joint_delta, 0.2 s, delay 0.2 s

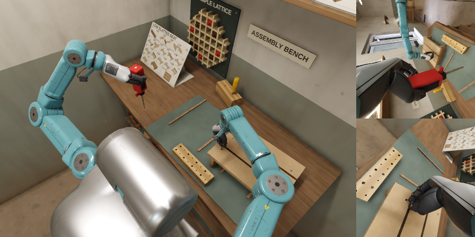R joints 99 1 -90 64 85 -77 -8, 539 32 164, 1 -42 -91, 35 85 -39, 0, tips 15 37 124, 24 52 125, 7 50 125. L joints 125 95 -66 115 123 -76 -71, 379 378 452, 79 6 -61, -7 100 0, 36, tips 15 -21 124, 24 -72 126, 6 -71 125. Torso joints 314. Base. Camera 21 -173 959, 47 44 -77, 68 -73 0

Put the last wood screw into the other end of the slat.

R498486493485496490497500t501501499i500499499m500500500 L501500501500501499500485t504464487i498521494m499518493 B500500500
